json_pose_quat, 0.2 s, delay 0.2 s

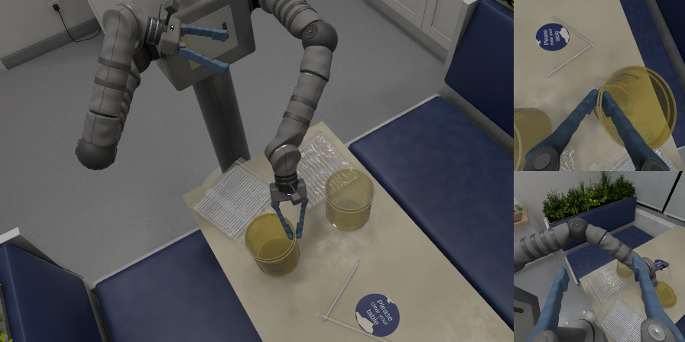R 346 -61 1320, 45 74 -50, 87 -48 6, 124. L 691 -112 896, 48 -25 -84, -45 -89 1, 5. Camera 1215 -394 2092, -53 21 -82, 53 84 -13
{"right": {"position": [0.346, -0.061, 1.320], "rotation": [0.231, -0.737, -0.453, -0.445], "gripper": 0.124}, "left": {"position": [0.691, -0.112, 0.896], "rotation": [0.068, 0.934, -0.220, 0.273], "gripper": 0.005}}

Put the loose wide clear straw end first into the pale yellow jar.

{"left": {"position": [0.691, -0.112, 0.903], "rotation": [0.066, 0.934, -0.221, 0.274], "gripper": 0.003}}
